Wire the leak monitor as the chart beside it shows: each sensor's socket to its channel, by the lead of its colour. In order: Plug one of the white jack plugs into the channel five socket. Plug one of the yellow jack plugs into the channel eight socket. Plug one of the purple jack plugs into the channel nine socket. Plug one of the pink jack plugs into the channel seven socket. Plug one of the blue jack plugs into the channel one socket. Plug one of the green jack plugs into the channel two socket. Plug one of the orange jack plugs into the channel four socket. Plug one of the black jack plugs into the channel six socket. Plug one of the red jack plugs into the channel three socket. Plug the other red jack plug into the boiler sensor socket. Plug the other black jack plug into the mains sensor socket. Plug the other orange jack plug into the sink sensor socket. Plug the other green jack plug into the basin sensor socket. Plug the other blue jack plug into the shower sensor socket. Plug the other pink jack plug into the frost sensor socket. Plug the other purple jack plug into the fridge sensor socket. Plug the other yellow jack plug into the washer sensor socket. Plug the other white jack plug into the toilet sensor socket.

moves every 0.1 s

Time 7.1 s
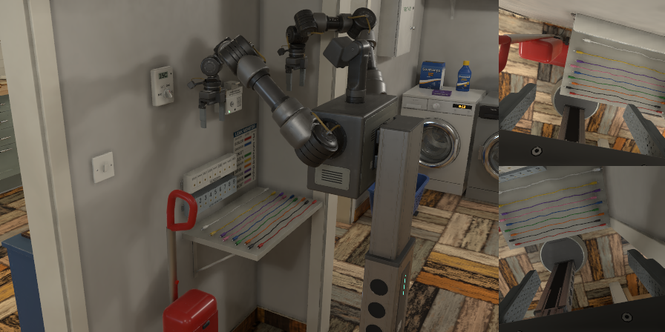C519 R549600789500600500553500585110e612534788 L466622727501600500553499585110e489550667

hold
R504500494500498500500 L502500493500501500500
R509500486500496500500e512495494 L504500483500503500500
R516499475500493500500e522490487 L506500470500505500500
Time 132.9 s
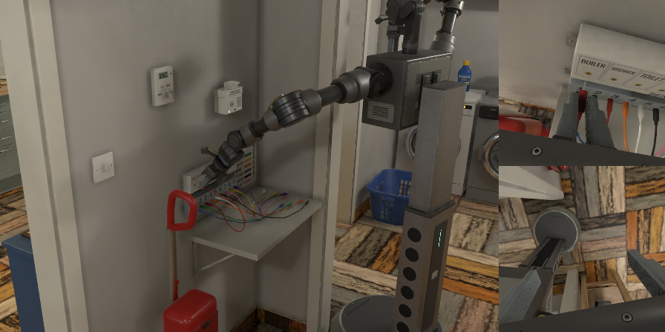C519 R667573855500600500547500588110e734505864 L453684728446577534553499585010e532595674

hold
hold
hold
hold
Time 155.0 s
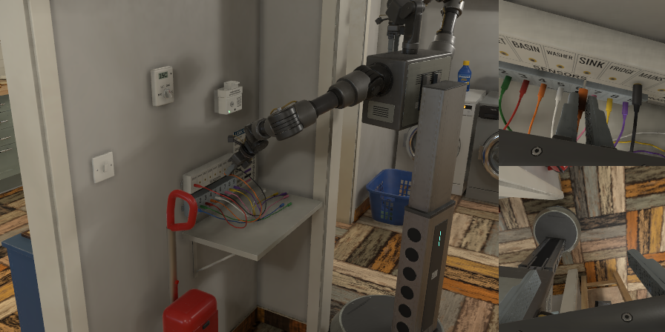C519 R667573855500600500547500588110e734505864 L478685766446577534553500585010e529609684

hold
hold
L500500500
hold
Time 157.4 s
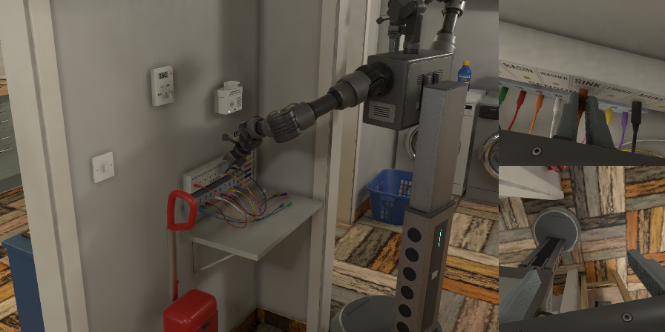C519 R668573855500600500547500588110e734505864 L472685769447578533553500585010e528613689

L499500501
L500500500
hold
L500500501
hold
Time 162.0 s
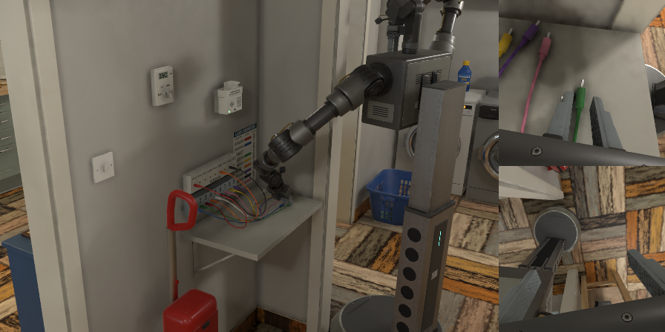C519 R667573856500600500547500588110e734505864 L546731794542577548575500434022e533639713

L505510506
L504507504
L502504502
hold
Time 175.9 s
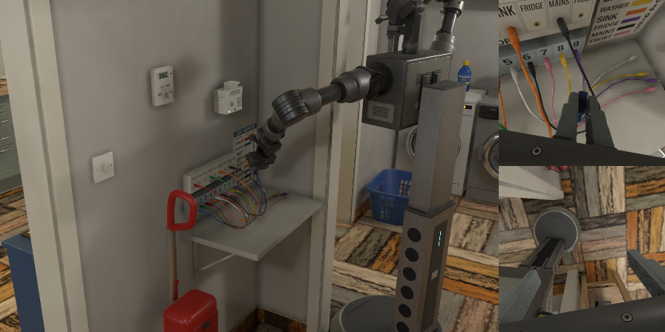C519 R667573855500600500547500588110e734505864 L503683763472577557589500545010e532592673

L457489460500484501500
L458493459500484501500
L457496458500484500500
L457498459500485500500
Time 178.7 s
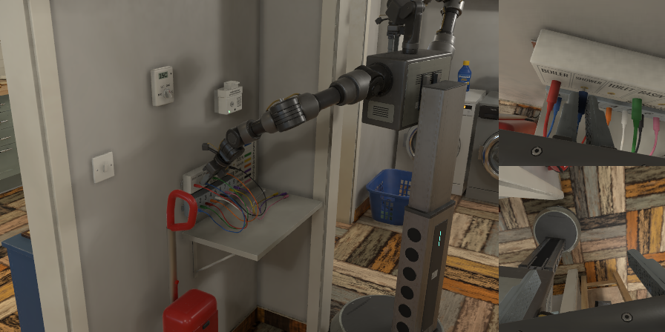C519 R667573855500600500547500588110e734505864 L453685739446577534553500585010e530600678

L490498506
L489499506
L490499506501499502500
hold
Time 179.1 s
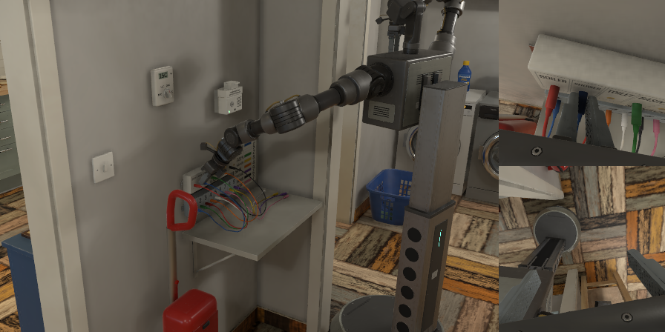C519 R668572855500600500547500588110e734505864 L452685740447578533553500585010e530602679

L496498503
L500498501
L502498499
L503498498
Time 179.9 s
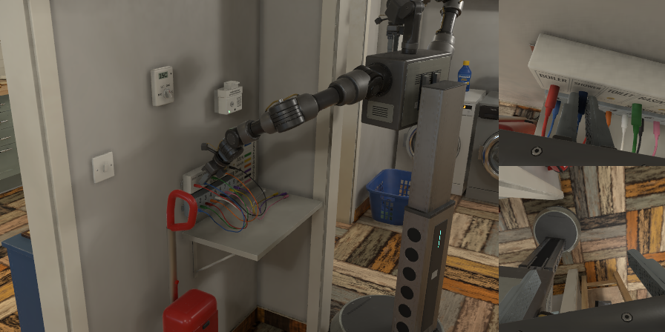C519 R667573855500600500547500588110e734505864 L452685740445577534553500585010e530601678

hold
L501499500 B500500500
hold
hold
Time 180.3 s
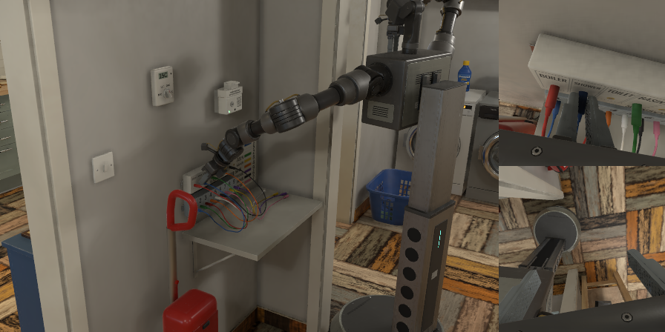C519 R667573855500600500547500588110e734505864 L452685740445577534553500585010e530601679

hold
L500500500
hold
hold
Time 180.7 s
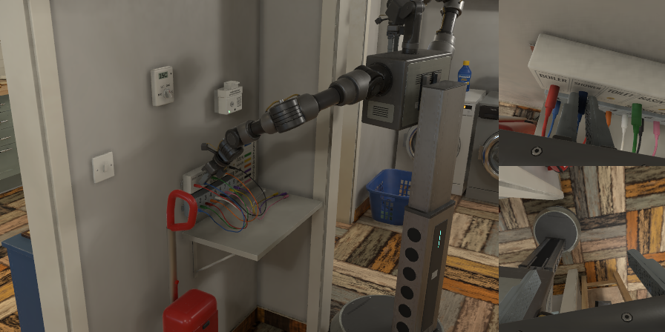C519 R667573855500600500547500588110e734505864 L452685740445577534553500585010e530601679

hold
L500500500500500500511
hold
hold
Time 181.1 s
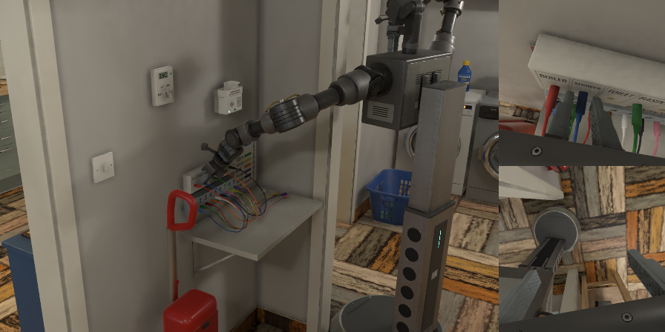C519 R667573855500600500547500588110e734505864 L452685740445577534553500585021e530601679

hold
L503497500
L511488501500502500500
L522481505500505500500
L536487516500510500500
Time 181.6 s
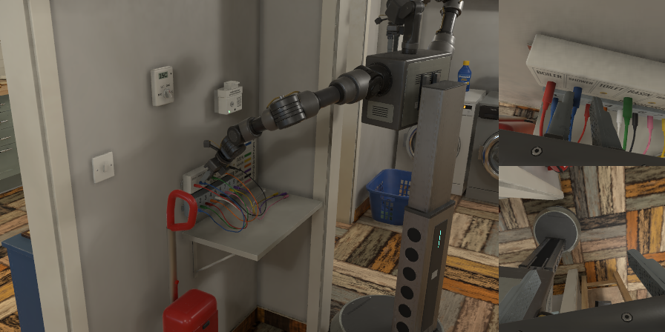C519 R667573856500600500547500588110e734505864 L456681740446577535555500583021e531596676

L546497528500515500503
L550504534500517500500
L549505535500517500500
L549506535500517499500
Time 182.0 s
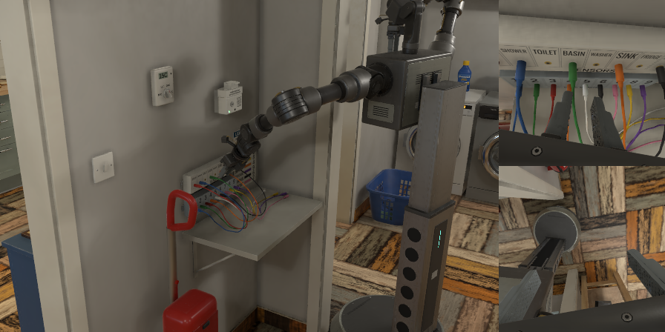C519 R667573855500600500547500588110e734505864 L473681750454577544570501572024e532593674

L549506535501518499500
L549507535501518500500
L548509535500518500500
L546513536500518500500
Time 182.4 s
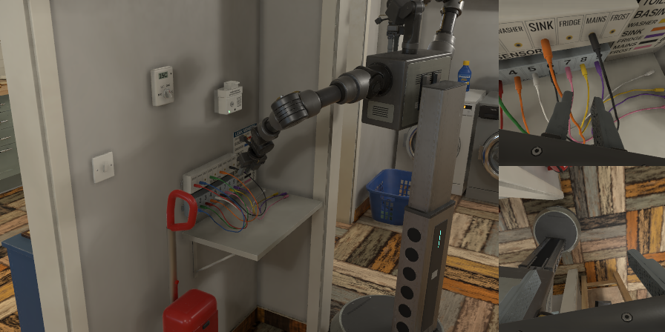C519 R667573855500600500547500588110e734505864 L494684764466577555585500552024e532597675

L545516538500518500500
L542520538500518499500
L540523538500518499500
L538526538500518500500
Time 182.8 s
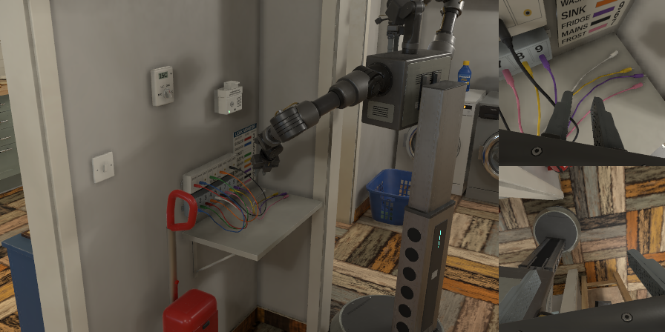C519 R667573856500600500547500588110e734505864 L514692781483577562596500526024e532611681

L537529537500518500500e500538527
L535531538500518500500
L533533537500517500500
L532534537500517500500
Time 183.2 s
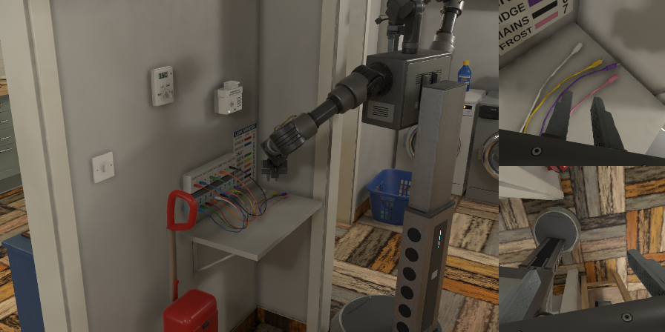C519 R667573855500600500547500588110e734505864 L528705796499577564600500502024e533627693

L531535536500517500500
L529537535500518500500
L526538532500517500500
L518534525500514500500
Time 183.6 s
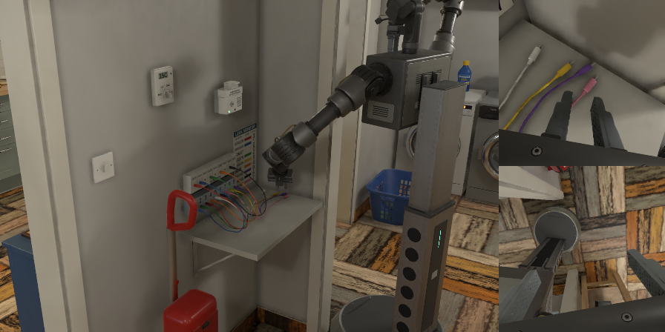C519 R667573855500600500547500588110e734505864 L540720810514577563597500478024e535641710

L511528516500510500500
L504516508500506500500
hold
hold
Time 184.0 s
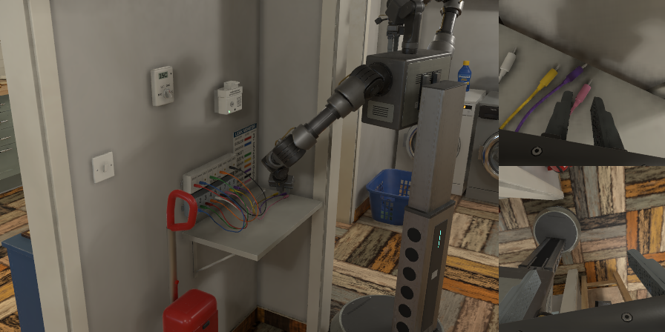C519 R667573856500600500547500588110e734505864 L543727814521576561595500468024e537645717

hold
L500501500
L502507504
L505514509
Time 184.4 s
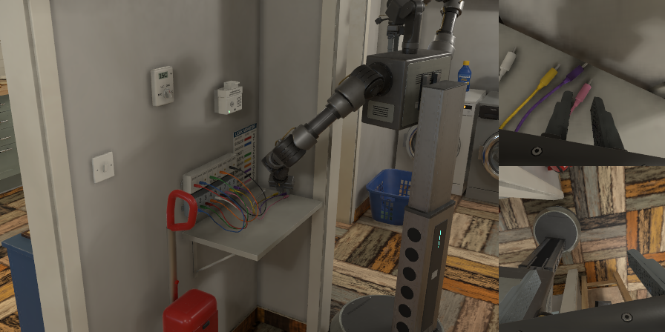C519 R667573855500600500547500588110e734505864 L543728814521577561595500468024e537645718

L505516511
L504514510
L502508506
L501504503
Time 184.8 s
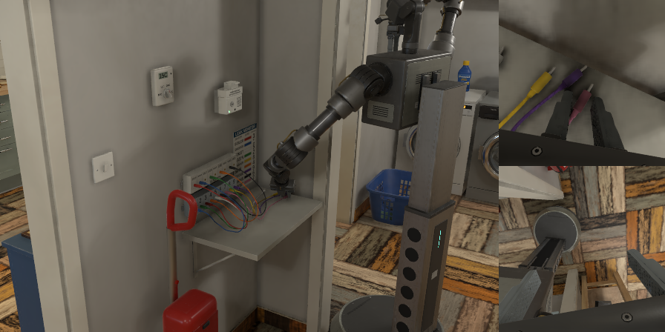C519 R667573856500600500547500588110e734505864 L545734818521577561595500468024e540649723

L500501501
hold
hold
L500500500500500500475
hold
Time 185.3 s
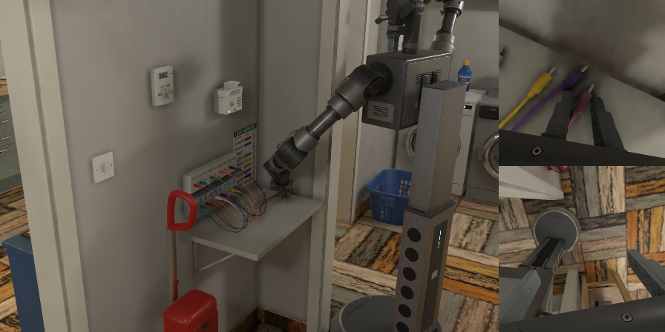C519 R667573856500600500547500588110e734505864 L545734818520577561595500468024e540649723

hold
hold
hold
hold
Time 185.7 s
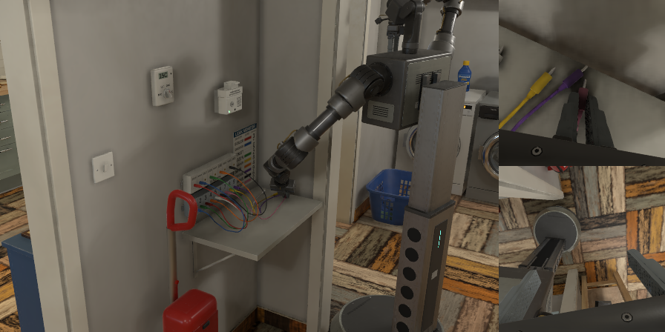C519 R667573856500600500547500588110e734505864 L545734818520577561595500468010e540649723

hold
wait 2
L499486499500497500500
L497472499500494500500
L494460497500488500500e490485478
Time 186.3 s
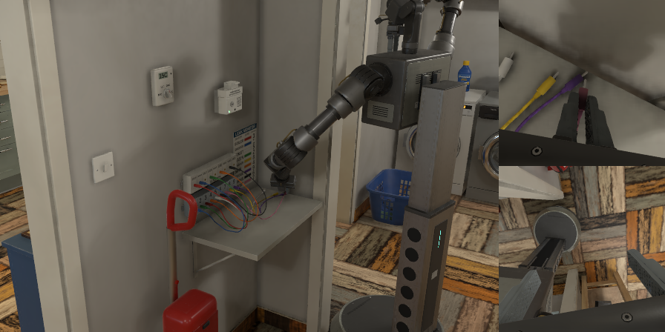C519 R667573856500600500547500588110e734505864 L544729818518577561596500472010e539647720

L493455496500484500500
L491452495500481500500
L491452495500481500500
L488453493500481500500
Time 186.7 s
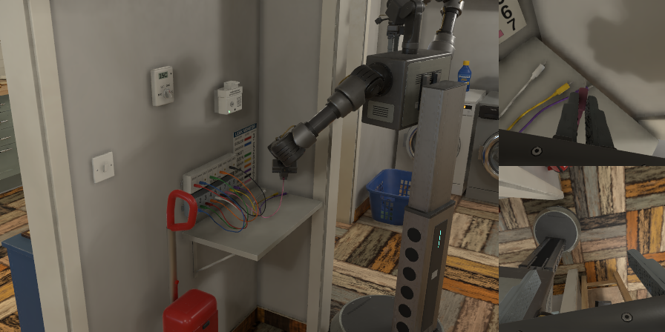C519 R667573855500600500547500588110e734505864 L540707816500577564600500500010e535641711

L486456491500481500500
L482459488500481500500
L479463484500481500500
L474466480500481500500
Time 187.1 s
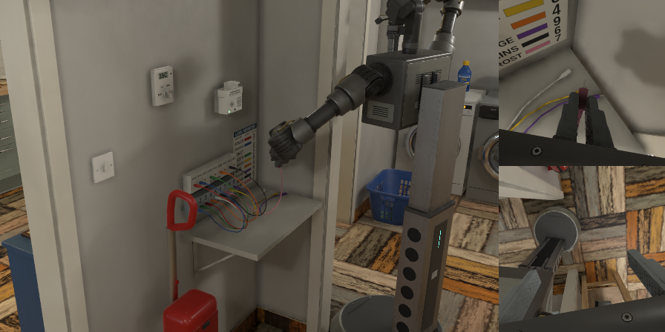C519 R667573856500600500547500588110e734505864 L533691810483577562597500526010e532634705

L470470476500481500500
L468475474500481500500
L466479472500480500500
L464484470500480500500
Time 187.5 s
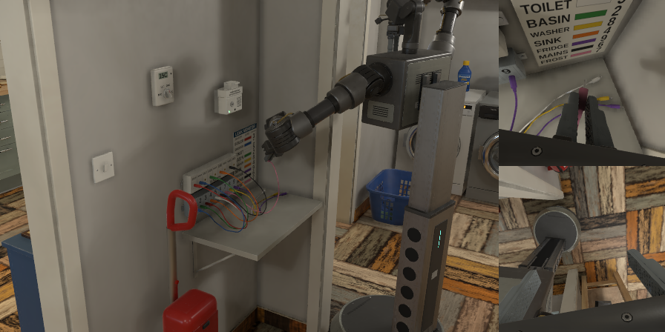C519 R667573856500600500547500588110e734505864 L520681800467577555586500551010e529625699

L463489469500481500500
L462495468500481500500e498481485
L461501471500481500500e498485489
L461506481500481500500
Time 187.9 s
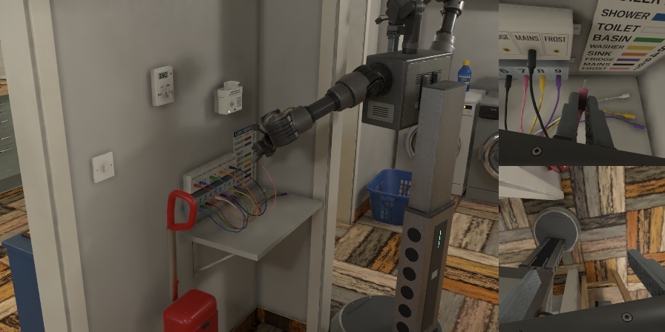C519 R667573855500600500547500588110e734505864 L504680788454577545569499572010e527618693

L463511492499481500500
L469512502499484500500
L476512507500488501500
L487507506500493501500
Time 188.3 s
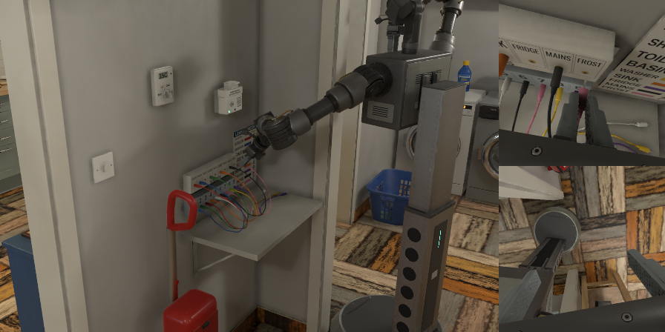C519 R667573856500600500547500588110e734505864 L492685789446577534553500585010e527622700

hold
hold
hold
L500500500
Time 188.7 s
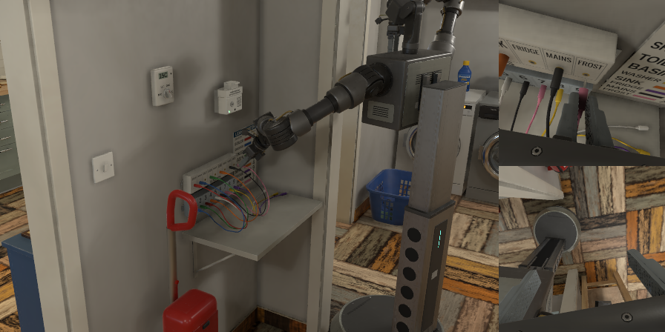C519 R667573855500600500547500588110e734505864 L492685789445577534552500585010e527623701

hold
hold
hold
hold
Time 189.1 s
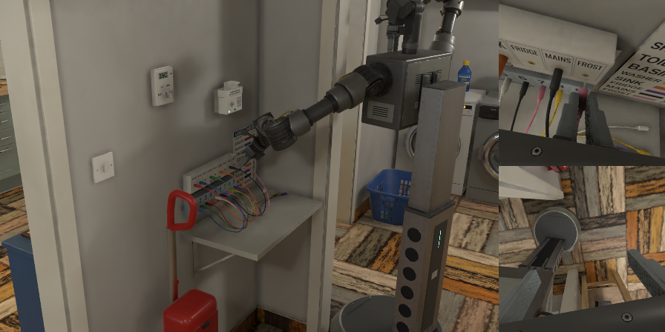C519 R667573856500600500547500588110e734505864 L492685790445577534552500585010e527623701

L499500500
L498501501
L497502501
L497501501
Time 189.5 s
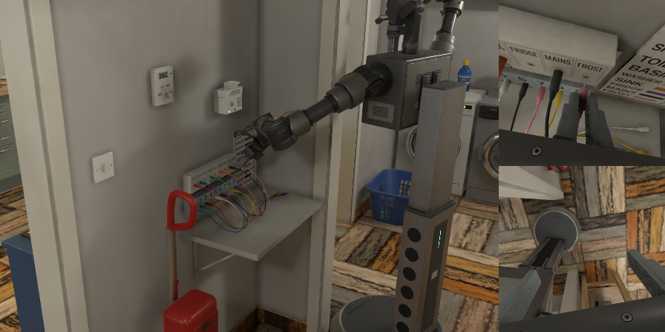C519 R667573856500600500547500588110e734505864 L491685790445577534552500585010e527624701

L496501502
L494500504
L491500505
L489499506
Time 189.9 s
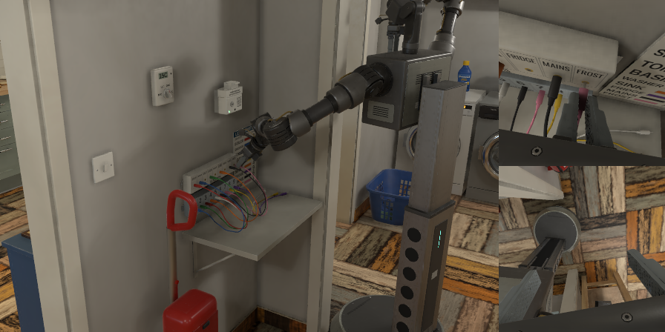C519 R667573855500600500547500588110e734505864 L489686791446577533553500585010e527624703

L488499507
L486499508
L486500508
L486500508
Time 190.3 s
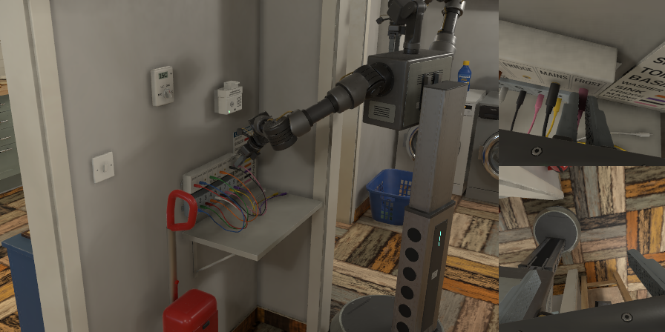C519 R668572855500600500547500588110e734505864 L487685792447578533553500585010e526625705

L488500506
hold
L492500504
L496500502
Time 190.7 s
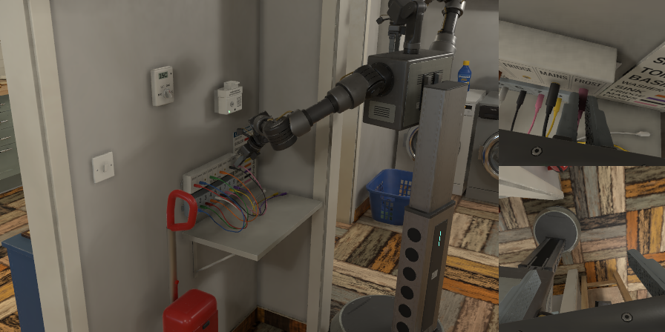C519 R668573855500600500547500588110e734505864 L487685792447578533553500585010e526625705

L498500501
L499500501
L499500501
hold
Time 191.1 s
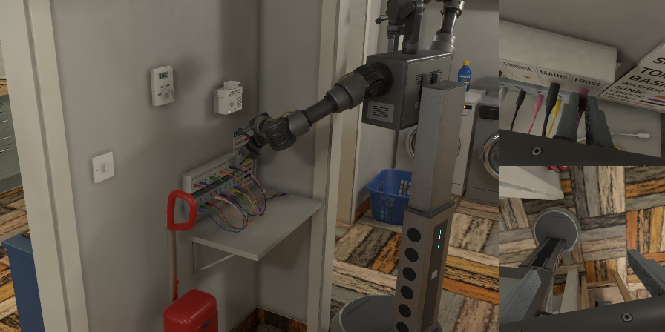C519 R667573855500600500547500588110e734505864 L487685792446577533553500585010e526624704

hold
hold
L500500500
L501500499
L502500499
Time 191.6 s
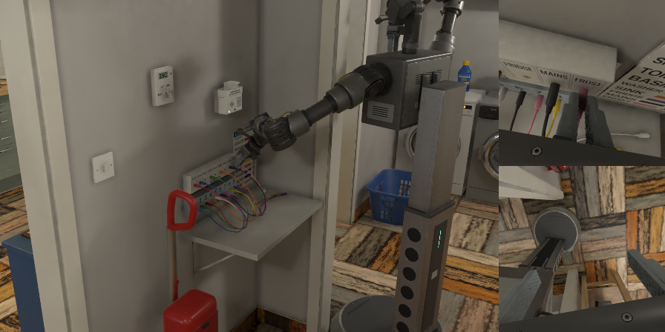C519 R667573856500600500547500588110e734505864 L487685792446577534553500585010e526624704

hold
hold
L502500499500500500512
hold
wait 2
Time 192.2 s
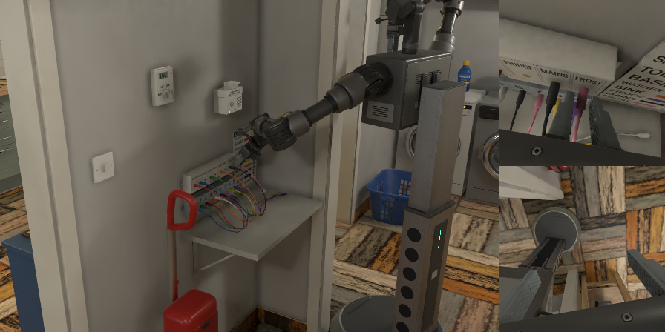C519 R667573856500600500547500588110e734505864 L487685792446577534553500585022e527624703

L501498500
L506490500500503500500
L512483502500506500500
L519488508500511500500
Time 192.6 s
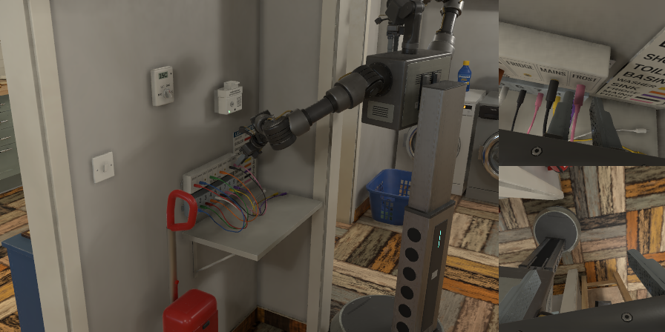C519 R667573856500600500547500588110e734505864 L490682792447577536556500583022e526623702

L523498513500516500500
L525504516500519500500
L525505517500520500497
L525505518500520500500
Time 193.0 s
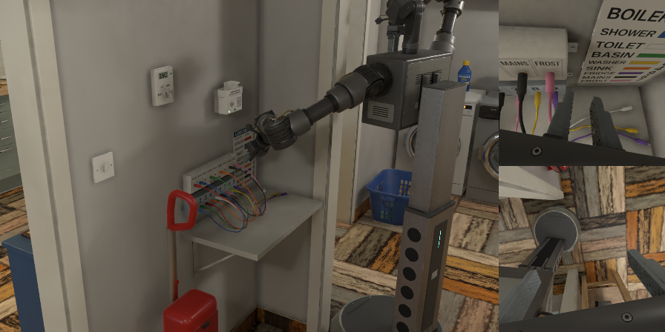C519 R667573855500600500547500588110e734505864 L500682798457577547574500567022e527623700

L525506517500520499500
L524507517501520499500
L523509516501520500500
L522511515500520500500
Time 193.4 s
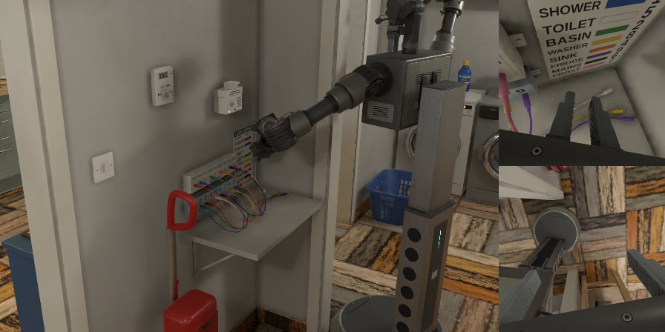C519 R667573856500600500547500588110e734505864 L510685804472577558590500544019e528625701

L520512514500520500500e499503506
L518514513500520500500
L518516513500520500500
L518518512500520500500
